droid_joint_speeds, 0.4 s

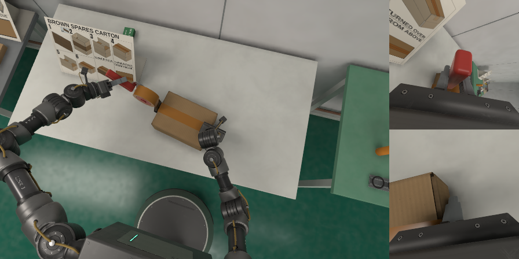R joints 32 -1 -42 78 8 -83 -139, 634 -55 53, 49 -6 -87, -14 -99 -1, 0. L joints 80 65 -109 86 4 16 -41, 666 393 235, 72 -59 -38, -8 -61 79, 22. Torso joints 793. Base. Camera 337 -48 1271, 20 7 -98, 31 -95 0

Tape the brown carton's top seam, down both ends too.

[0.00, 0.00, 0.00, 0.00, 0.00, 0.00, 0.00, 1.00, 0.25, -0.01, -0.06, 0.37, -0.33, -0.51, -0.26, 1.00, 0.000, 0.000, 0.000, 0.000]
